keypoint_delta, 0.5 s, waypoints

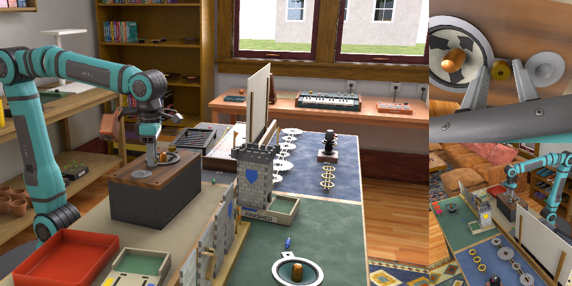R -187 439 1145, 0 100 0, -2 0 -100, 33. Base. Camera 604, 0 32 95, 100 0 0

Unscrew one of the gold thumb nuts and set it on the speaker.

R499501501498499477505499519 B500500500
